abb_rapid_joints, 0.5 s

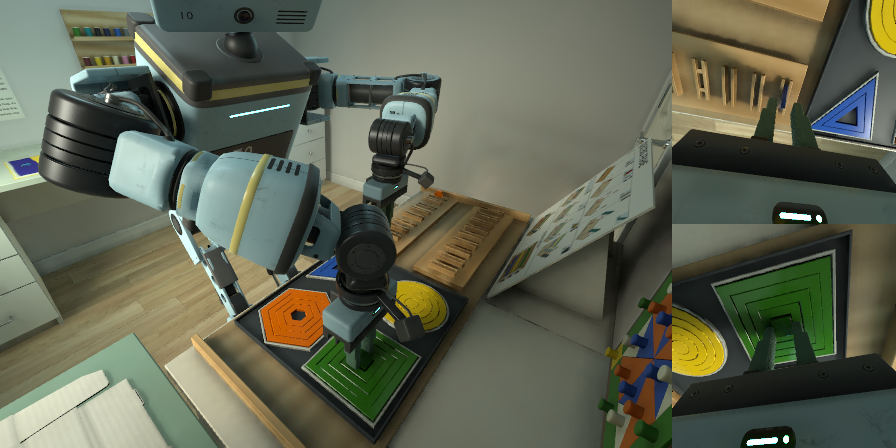R joints 128 25 -121 72 -72 67 41, 615 -202 836, 1 1 -100, 0 -100 -1, 24. L joints 119 27 -97 106 89 -83 79, 466 86 873, 0 0 -100, 0 -100 0, 20. Torso joints 387. Base. Camera 790 -460 1253, -56 65 -51, 76 65 -1
T_ROB_R: MoveAbsJ [127.8,25.3,-121.0,72.1,-72.3,66.9,40.7], vmax, fine, tool0;
T_ROB_R: g_MoveTo 23.6;
T_ROB_L: MoveAbsJ [119.1,27.4,-97.2,106.1,88.5,-83.4,78.7], vmax, fine, tool0;
T_ROB_L: g_MoveTo 20.1;
Set_torso [386.8];
Set_base [0.0,0.0,0.0];

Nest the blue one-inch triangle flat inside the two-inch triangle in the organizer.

T_ROB_R: MoveAbsJ [127.2,25.2,-121.1,71.9,-72.6,66.4,40.7], vmax, fine, tool0;
T_ROB_R: g_MoveTo 17.5;
T_ROB_L: MoveAbsJ [117.7,27.3,-98.0,105.9,87.0,-82.4,78.7], vmax, fine, tool0;
T_ROB_L: g_MoveTo 0.1;
